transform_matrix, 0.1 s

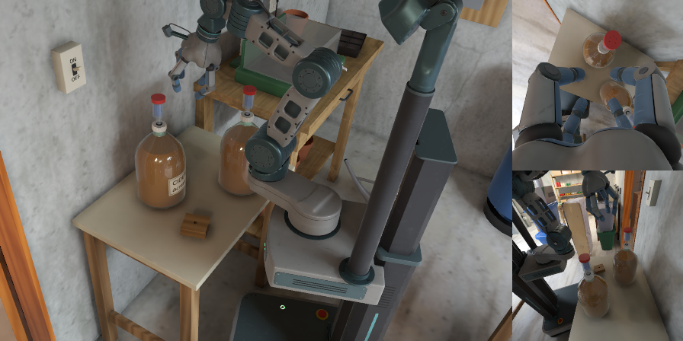R 450 -167 465, 28 -10 -95, -61 -79 -10, 64, tips 0 -41 157, 42 0 157, 0 42 157, -41 0 157. Base. Camera 162 996 1149, 5 -77 -63, -99 -14 9
matrix: 0.739 -0.611 0.284 0.450 -0.612 -0.785 -0.097 -0.167 0.282 -0.102 -0.954 0.465; gripper: 0.064; thumb: 0.000 -0.041 0.157; index: 0.042 0.000 0.157; middle: 0.000 0.042 0.157; ring: -0.041 0.000 0.157
base: 0.000 0.000 0.000

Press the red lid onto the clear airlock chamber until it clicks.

matrix: 0.734 -0.617 0.285 0.434 -0.616 -0.781 -0.102 -0.160 0.285 -0.101 -0.953 0.452; thumb: 0.000 -0.040 0.156; ring: -0.042 0.000 0.157
